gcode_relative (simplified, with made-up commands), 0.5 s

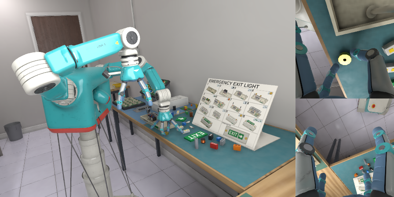R 384 -394 311, 0 1 -100, 63 78 1, 126, tips 0 -73 123, 72 0 123, 0 72 123, -72 0 123. L 474 -30 18, 0 0 -100, 44 90 0, 35, tips 0 23 123, 96 0 108, 0 -25 123, -96 0 108. Base. Camera 502 -1068 486, -10 96 -25, 99 8 -11

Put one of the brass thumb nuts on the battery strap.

T2 G91 G1 X0.3 Y-0.1 Z-1.3 A0.0 B0.0 C0.0 S7.4
T2 M100 (thumb) 0.0 -8.0 0.0
T2 M100 (middle) 0.0 6.7 0.1
